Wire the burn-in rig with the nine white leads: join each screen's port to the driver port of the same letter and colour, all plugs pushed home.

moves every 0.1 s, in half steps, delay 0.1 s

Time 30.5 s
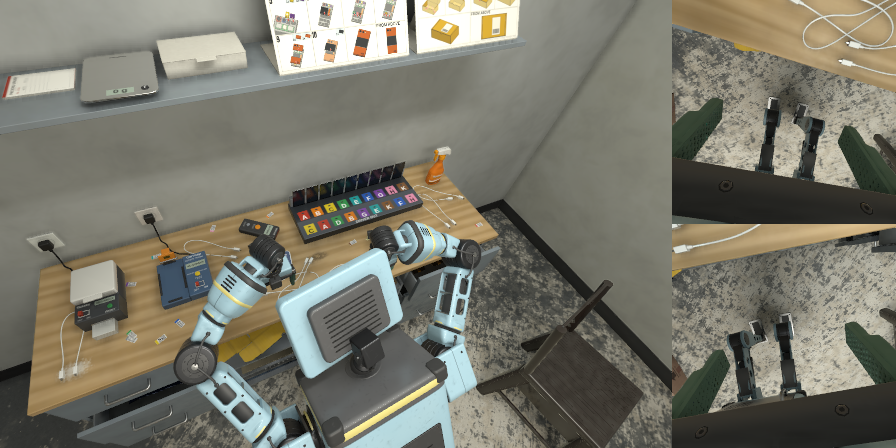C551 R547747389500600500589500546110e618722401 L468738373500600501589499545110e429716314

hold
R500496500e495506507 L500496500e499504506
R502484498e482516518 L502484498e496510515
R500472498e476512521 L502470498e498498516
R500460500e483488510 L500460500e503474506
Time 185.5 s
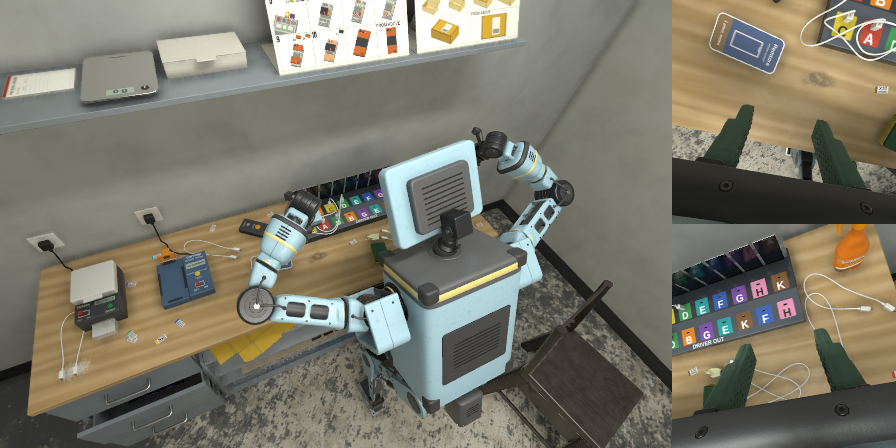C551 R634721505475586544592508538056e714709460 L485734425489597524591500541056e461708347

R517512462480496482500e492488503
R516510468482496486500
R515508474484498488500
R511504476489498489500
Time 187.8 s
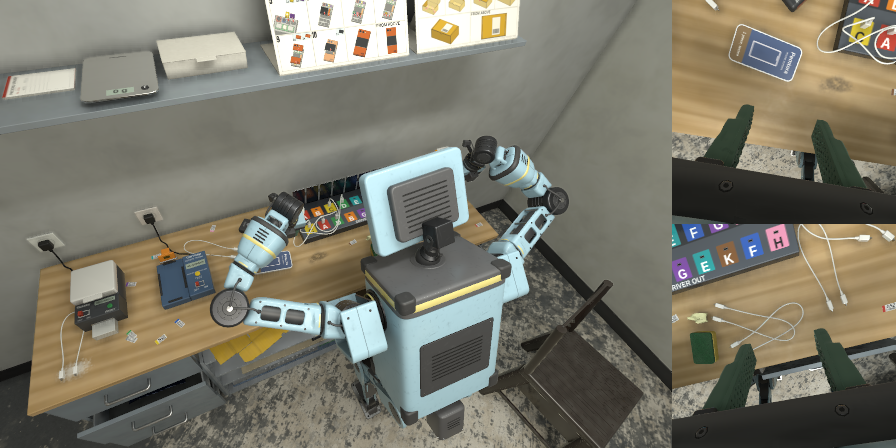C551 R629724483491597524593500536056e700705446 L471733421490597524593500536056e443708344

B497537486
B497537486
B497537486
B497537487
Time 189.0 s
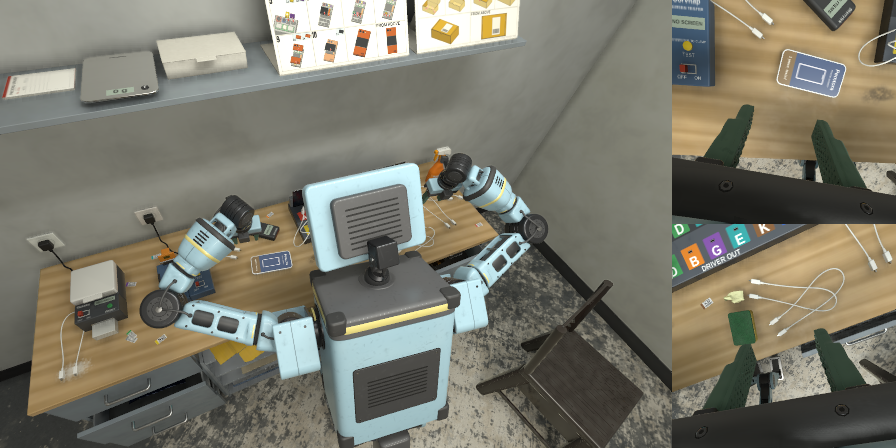C551 R603724460494597525597500525056e669705415 L439734417493597525597500526056e402708344

B499512496
B500508497
hold
B499502499
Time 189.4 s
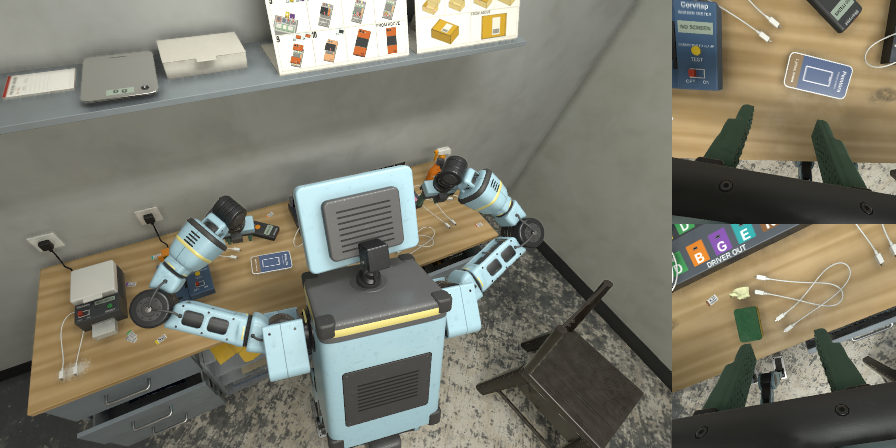C551 R599724457494597525597500524056e665705412 L434733416494597525597500524056e397708344

B498505498
B497510496
B496515494
B495520493
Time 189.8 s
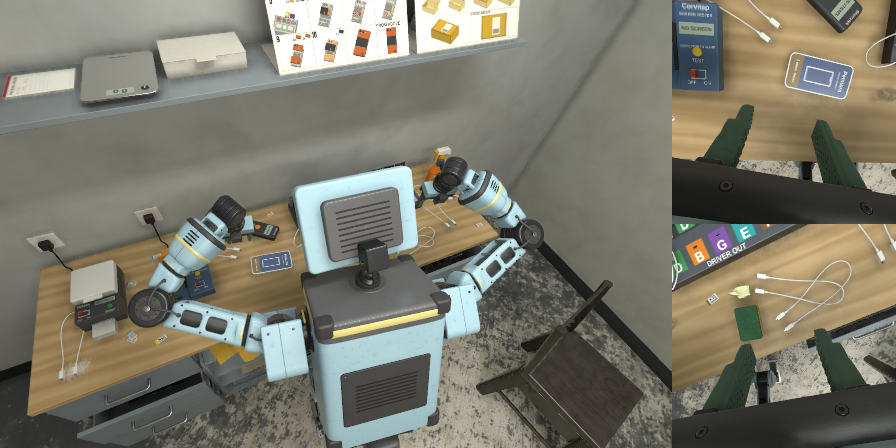C551 R599724456494597525597500523056e663705410 L434733416493597525597500524056e395708343

B494523492
B493526490
B492529489
B491532488
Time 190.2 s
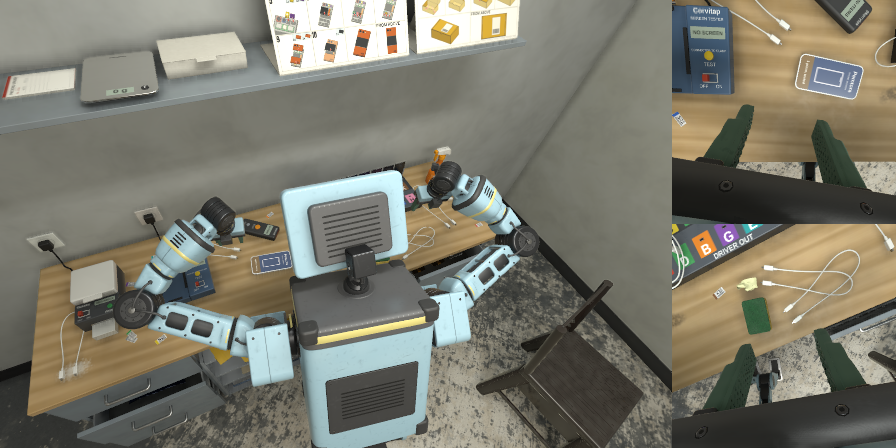C551 R593724449495597525598500521056e656705402 L427733414494597525598500521056e387708342

B491534487
B491536487
B490537487
B490537486
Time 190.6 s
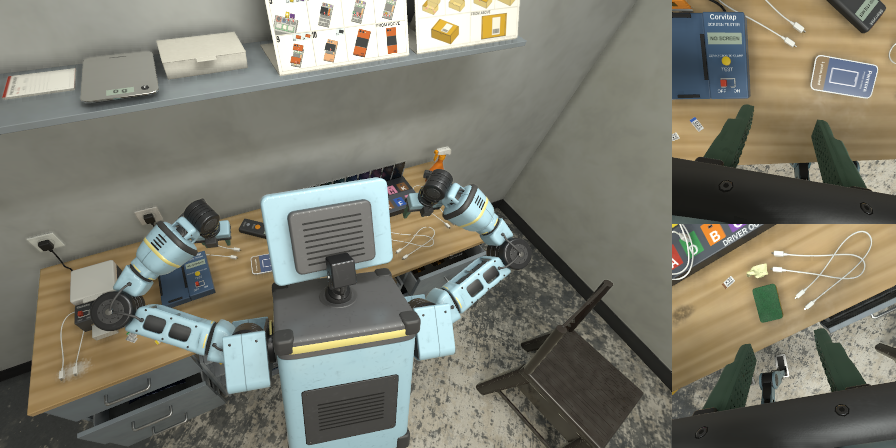C551 R584724440496597526599500517056e645705390 L416733411495597526598500517056e374708341

B490537486
B490536486
B491535487
B491534487
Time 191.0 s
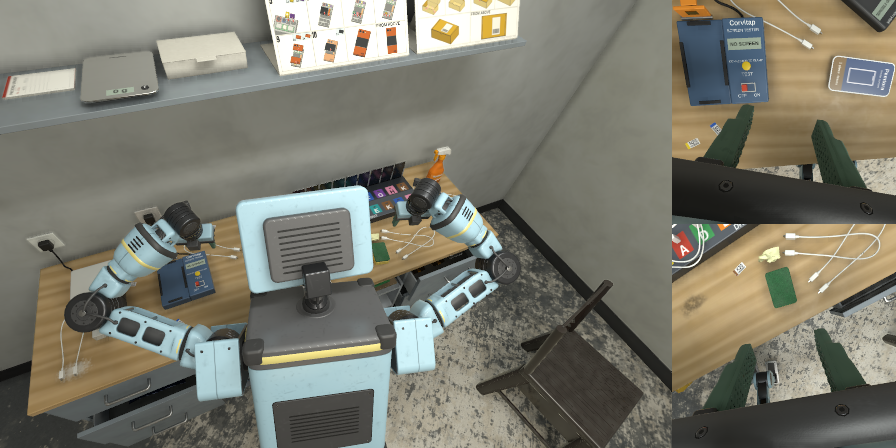C551 R573724430497597526599500513056e633705378 L405733408496597526599500513056e359708340

B491532488
B492529489
B493526490
B494523491
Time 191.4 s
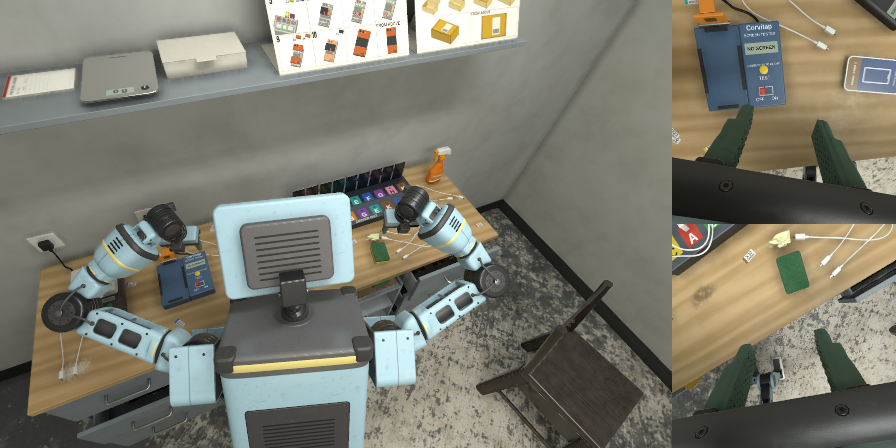C551 R564724422498597526600500509056e622705368 L395733406497597526600500510056e347708340

B495519493
B496514495
B497510496
B499506498
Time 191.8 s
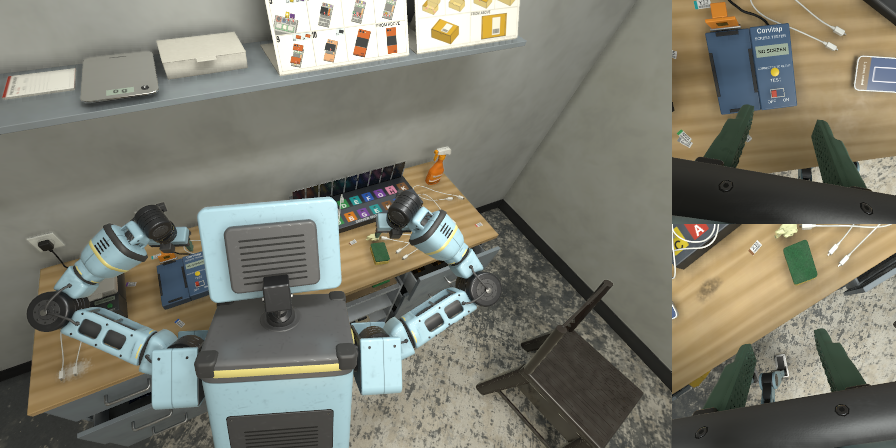C551 R558724417498597526600500507056e615705362 L388734405498597526600500507056e339708340

hold
hold
hold
hold
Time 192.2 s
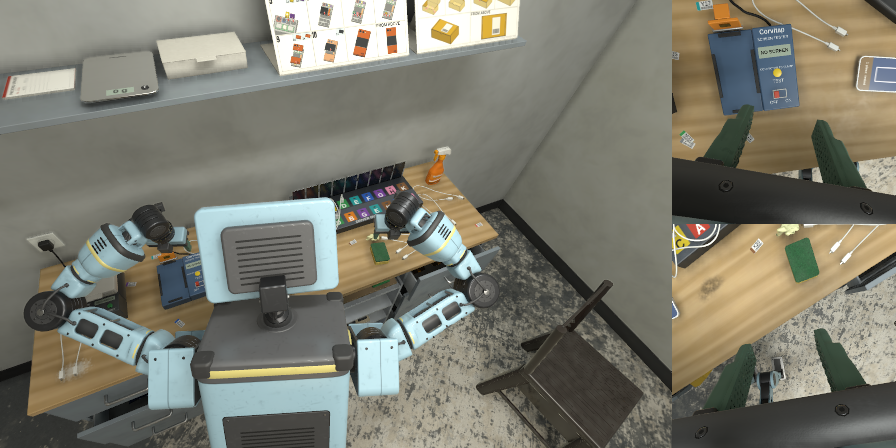C551 R557724417498597526600500506056e613705361 L387734406498597526600500507056e338708340

hold
hold
hold
hold
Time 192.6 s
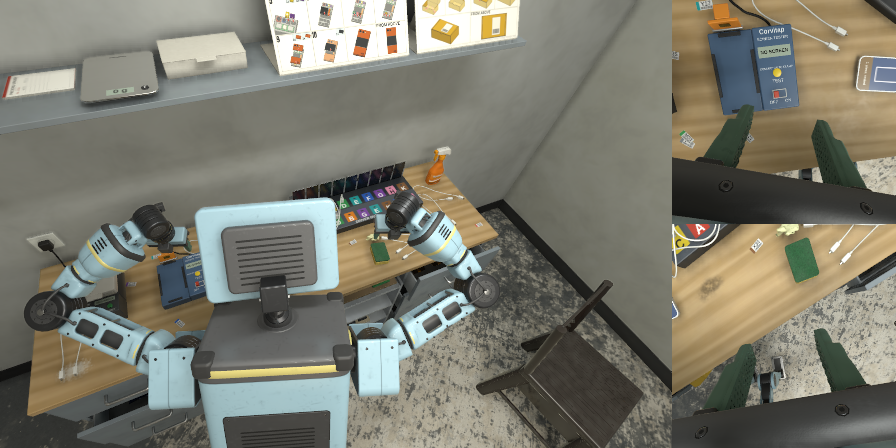C551 R557724417498597526600500506056e613705361 L387734406498597526600500507056e338708341

R500512500 L505502511497494494500
R500524502 L511504527496486486500
R502532504 L520506548493478479500
R501534506 L526508565488468469500
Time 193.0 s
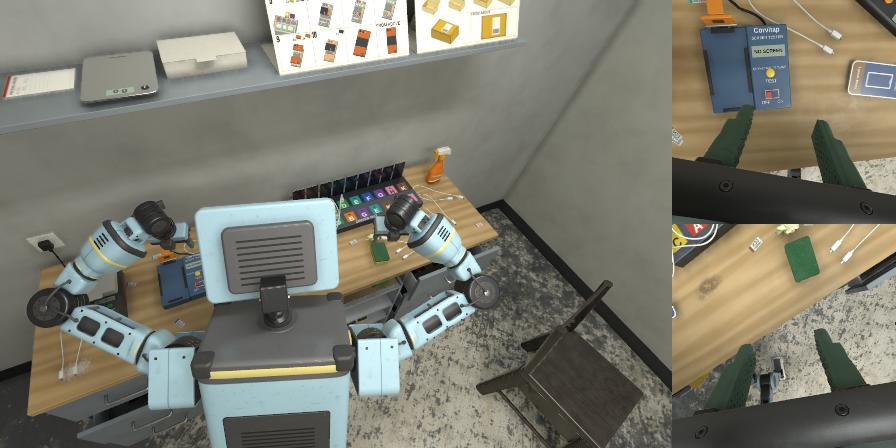C551 R557727417498597526600500506056e614707360 L389734409503597524599494514056e339708343

R500532504 L532518579481460462500
R500528502 L537530586476454457500
R500516502 L534548582474450457500e525508553
L531564573471450459500
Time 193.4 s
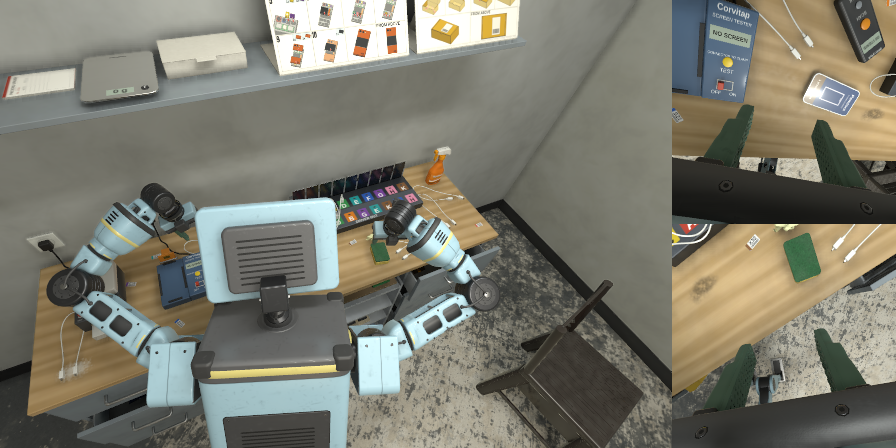C551 R557734418498597526600500506056e615710360 L397739427526596513584471546056e344708355

L526580561467452460500
L523592554463454460500
L522598550459456463500
L522600550457458463500
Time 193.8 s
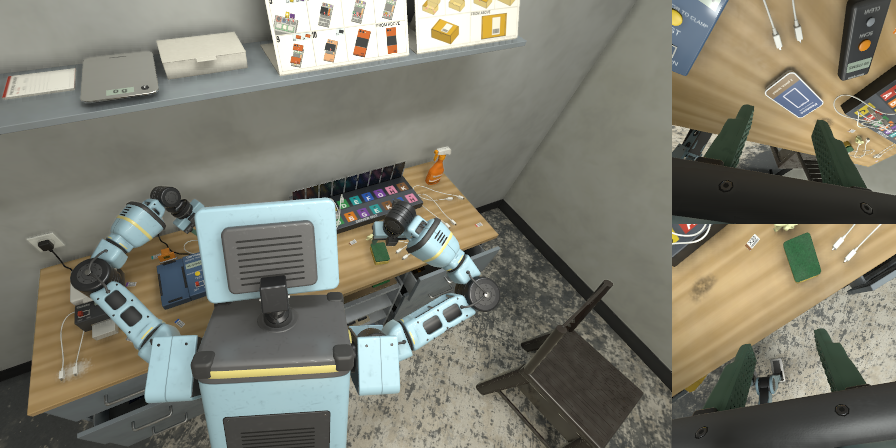C551 R557734418498597526600500506056e615710360 L402757440551586501552469580056e349715365

L520596548458462467500e539560552
L518594544458466471500e547560553
L517588538465474476500
L512582529472482483500
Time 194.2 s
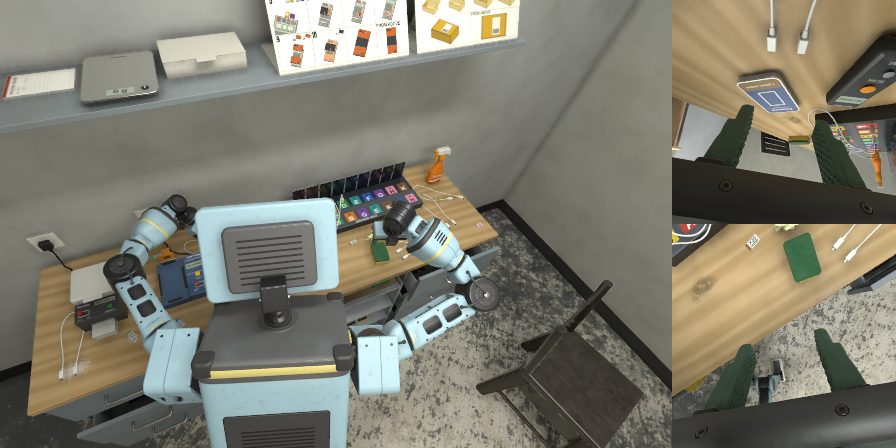C551 R557734418498597526600500506056e615710360 L407779450571570491522490597056e358728377

L506568517483488490500
L503554508494494497500
L500536502
L500524500500500500500
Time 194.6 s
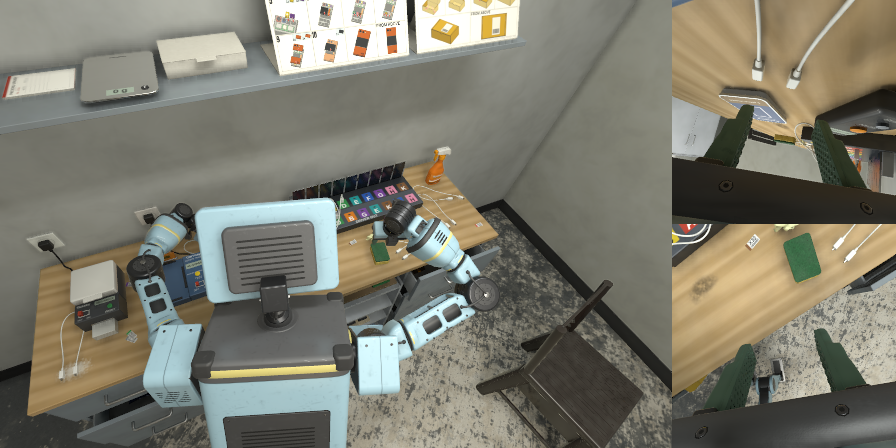C551 R557734418498597526600500506056e615710360 L408792453576564489515500599056e367739384

hold
hold
hold
hold
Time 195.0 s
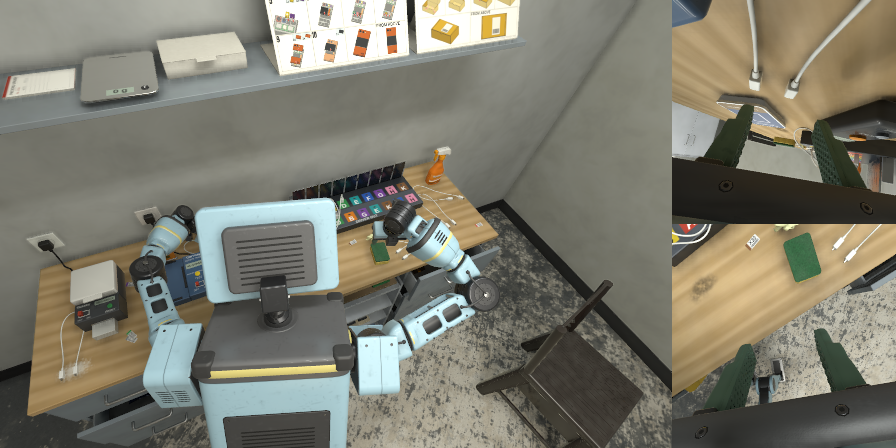C551 R557734418498597526600500506056e615710360 L408794453576564489515500599056e368741384

L504500500500500500493
L510500501500500500473
L518500502
L522500501500502500482
L520502501
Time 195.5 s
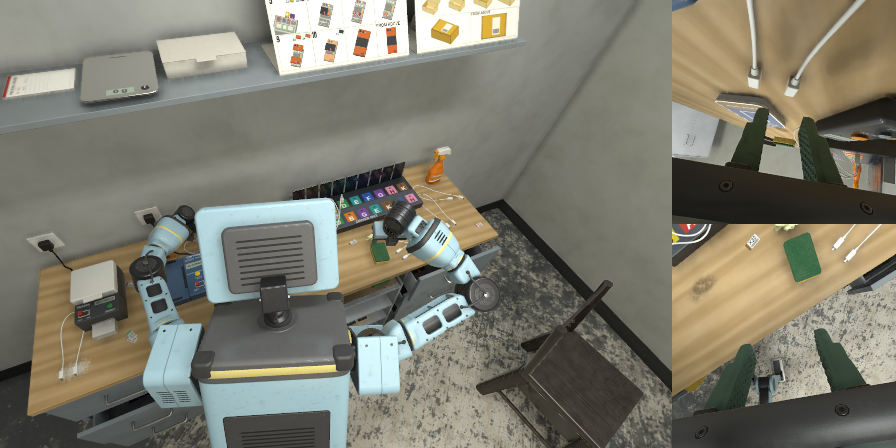C551 R557734418498597526600500506056e615710360 L411794453576564489515500599029e368741384

L514504502
L508508501
L502514500
L500522500
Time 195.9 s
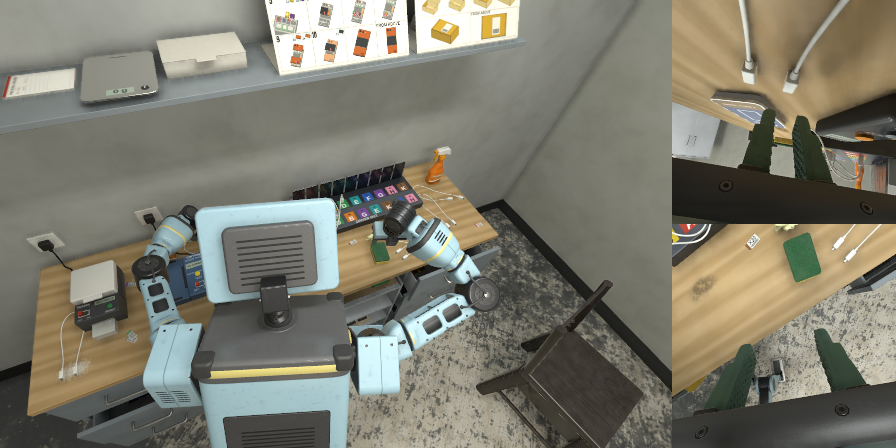C551 R557734418498597526600500506056e615710360 L414795453576564488515500599018e369742385

L500526500
L500526500
L500524500
L500522500
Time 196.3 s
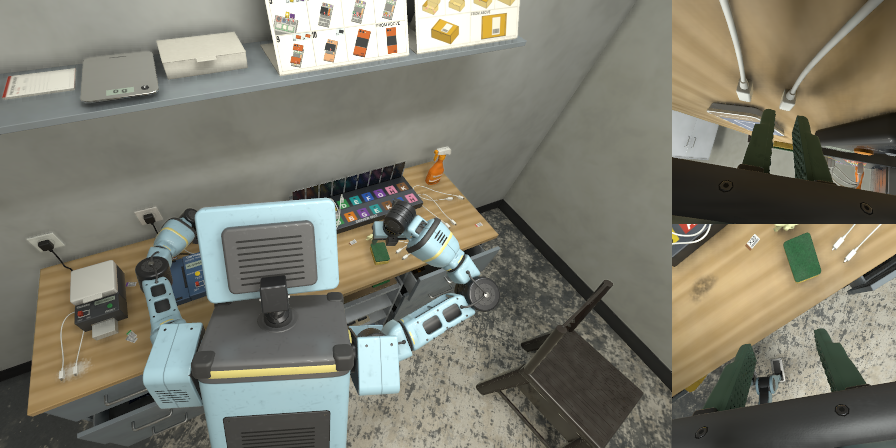C551 R557734418498597526600500506056e615710360 L414800453576564488515500599018e371745386

L500518500
L498514500
L500508500e506512499
Le504510498
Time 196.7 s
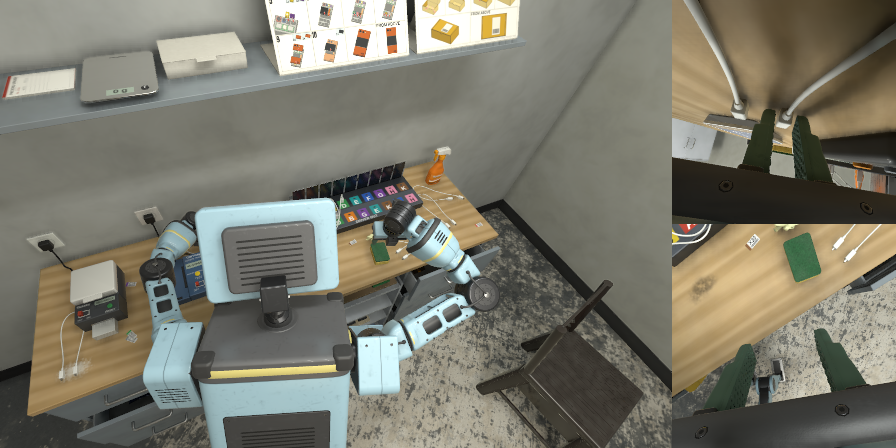C551 R557734418498597526600500506056e615710360 L414804453576564488515500599018e373747386

hold
hold
hold
L500502500500500500482
hold
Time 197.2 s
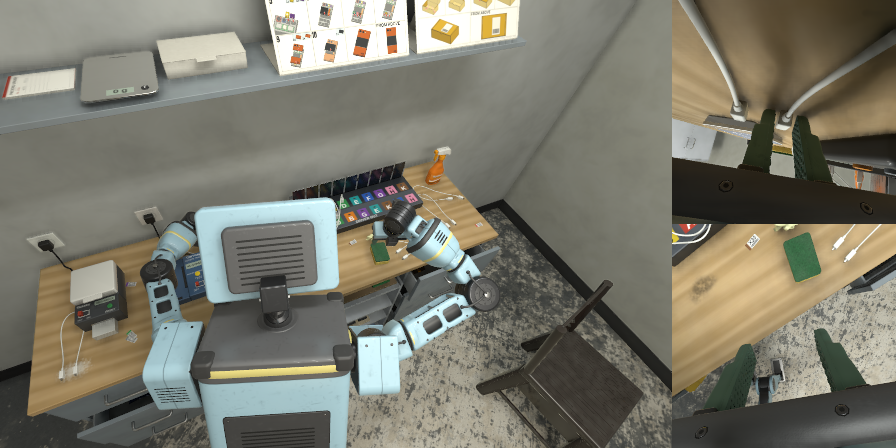C551 R557734418498597526600500506056e615710360 L414805453576564488515500599018e373748386

hold
hold
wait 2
L500494500
L500484498500502502500
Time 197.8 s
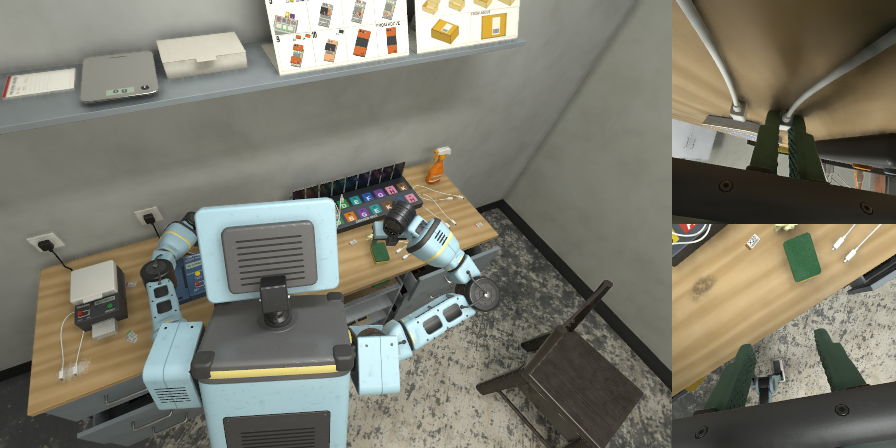C551 R557734418498597526600500506056e615710360 L414805453576564488515500599010e373748386

L500462498504504501500
L500442496508506501500
L497420494518514500500
L495406491526522501500
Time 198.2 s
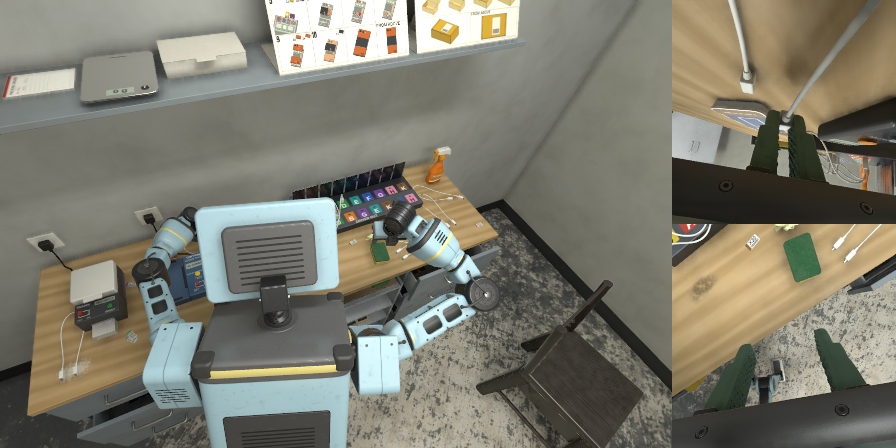C551 R557734418498597526600500506056e615710360 L414795453575566488519495598010e369744384

L494396485536532502500e461446477
L494396481545540502500e465446476
L492398481549544502500e471452477
L492396481551546502500
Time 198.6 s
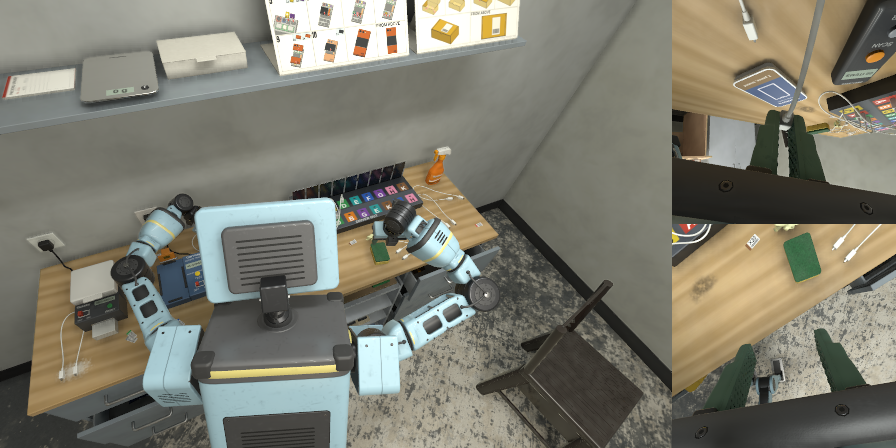C551 R557733418498597526600500506056e615710360 L412772449571570490543468584010e361733380

L493398479549548504500
L494396481547548504500
L492398481547550504500
L492396481547550504500e497454490
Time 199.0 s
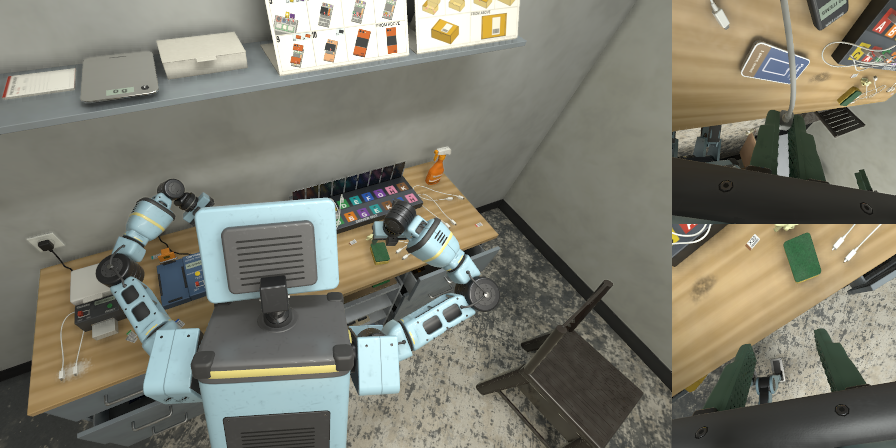C551 R557734418498597526600500506056e615710360 L411750445566575492569444547010e357725376

L492396481545550506500e501450494
L494398481543552507500e510454503
L494400481541552507500e515456504
L494396481543552507500e514452500
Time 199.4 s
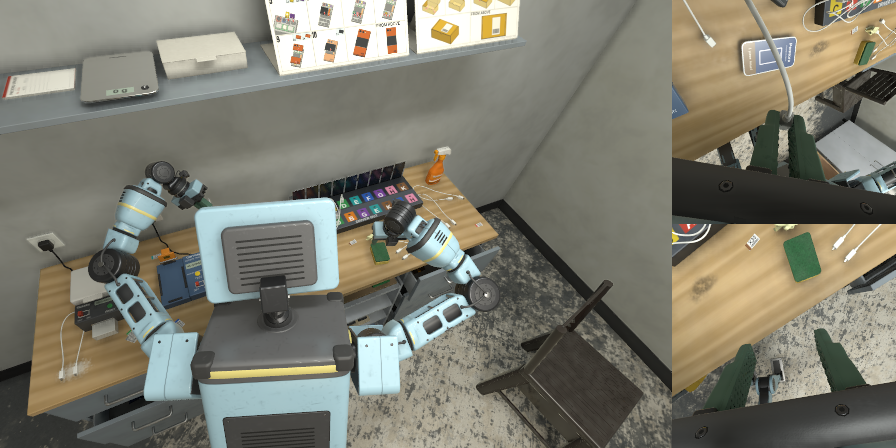C551 R557734418498597526600500506056e615710360 L409727441560580495580440496010e357715375

L496404480541552507500e519456504
L502410482537552507500e525456505
L512426482533546506500
L524438483529542506500
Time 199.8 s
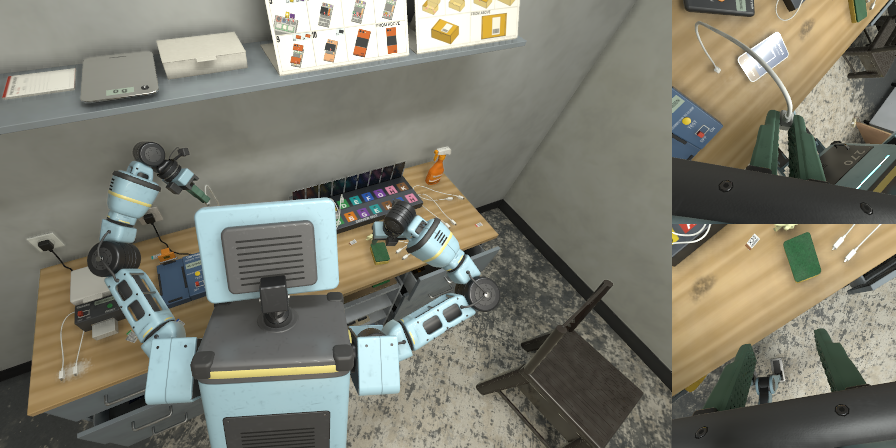C551 R557734418498597526600500506056e615710360 L408706436554584497572452450010e361704376

L536458481525538507500
L546472482521532505500
L550478484521530503500
L552480483519530504500
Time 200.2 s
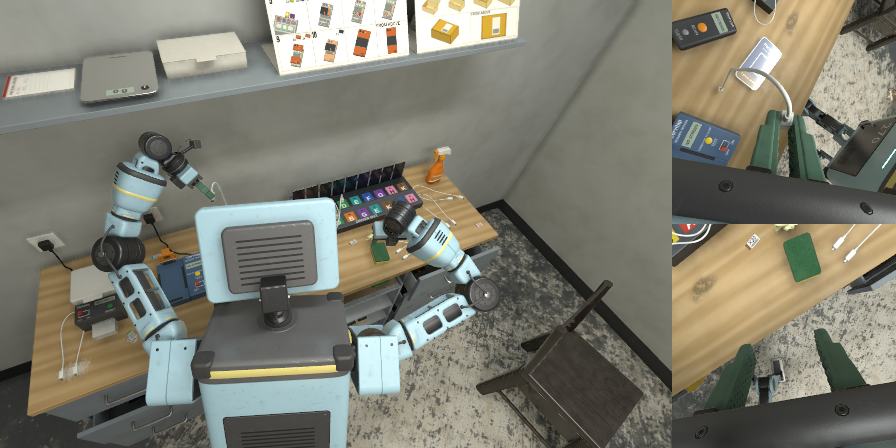C551 R557734418498597526600500506056e615710360 L417698432550587499556467424010e366699377

L552484483519530504500e517484506
L552482483519530504500
L554480481517530506500
L552482483517530506500
